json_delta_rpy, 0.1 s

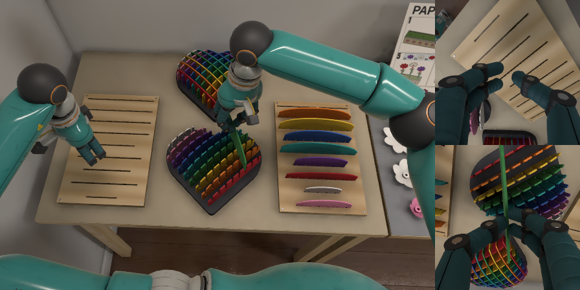R 455 176 168, -4 7 -100, -43 90 8, 0, tips 0 -8 145, 12 7 147, -12 6 147. L 358 481 142, 1 0 -100, 64 77 1, 10, tips 0 14 146, 12 -13 146, -12 -13 147. Base. Camera 58 170 819, 46 5 -89, 12 -99 1

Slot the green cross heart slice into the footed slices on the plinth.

{"right": {"position": {"x": -10.2, "y": 12.1, "z": -0.3}, "rotation": {"roll": -0.1, "pitch": 0.0, "yaw": 6.7}}}
